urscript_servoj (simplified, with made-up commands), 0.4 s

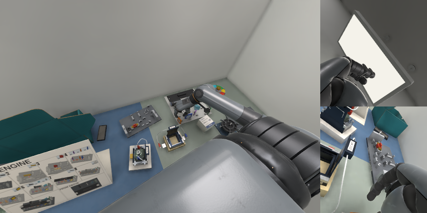R joints -21 54 0 116 80 -62 -55, 389 -343 944, 0 0 -100, 48 88 0, 15, tips 16 25 123, 25 68 125, 6 44 74, -13 40 66. L joints 26 32 40 135 -141 19 -77, 368 298 1714, 26 -60 76, -39 -78 -48, 96, tips 17 13 122, 29 -106 123, 6 -107 125, -18 -107 121. Torso joints 831. Base. Head -30 54. Camera 114 -37 1576, 51 -29 -81, -50 -87 0
right: servoj([-0.3629, 0.9406, 0.0024, 2.0319, 1.3949, -1.0896, -0.9513])
right: rq_move(215)
right: set_thumb([0.016, 0.025, 0.123])
right: set_index([0.025, 0.068, 0.125])
right: set_middle([0.006, 0.044, 0.074])
right: set_ring([-0.013, 0.040, 0.066])
left: servoj([0.4571, 0.5605, 0.7045, 2.3501, -2.4534, 0.3275, -1.3363])
left: rq_move(0)
left: set_thumb([0.017, 0.013, 0.122])
left: set_index([0.029, -0.106, 0.123])
left: set_middle([0.006, -0.107, 0.125])
left: set_ring([-0.018, -0.107, 0.121])
set_torso([0.831])
set_base([0.000, 0.000, 0.0000])
set_head([-0.5236, 0.9436])

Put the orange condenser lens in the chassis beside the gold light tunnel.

right: servoj([-0.3444, 0.9162, -0.0409, 1.9801, 1.3762, -1.0645, -0.9884])
right: rq_move(235)
right: set_thumb([0.017, 0.030, 0.123])
right: set_index([0.025, 0.062, 0.125])
set_base([0.000, 0.000, -0.0004])
